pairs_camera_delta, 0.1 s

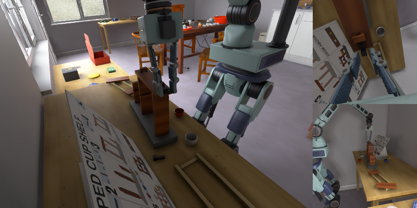R 28 -48 476, 12 91 40, 92 -25 30, 28. Base. Camera 459, -5 -84 -54

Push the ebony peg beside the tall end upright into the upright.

position x=+0 y=-8 z=-5 rotation rx=+0.0 ry=+0.4 rz=+0.3 grip=+40
